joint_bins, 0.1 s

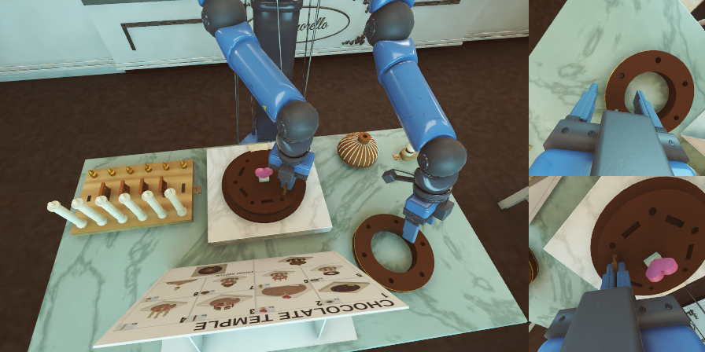R joints -31 25 63 0 -88 51, 507 45 69, -1 0 -100, -34 -94 0, 7. L joints 13 22 59 -10 -64 30, 604 371 39, 26 22 -94, 64 -77 0, 66. Torso joints 832. Base. Camera 846 -6 635, -53 -2 -85, -4 100 1

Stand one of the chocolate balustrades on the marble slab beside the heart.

128 128 128 128 128 128 87 128 128 128 128 128 128 179 128 128 128 128
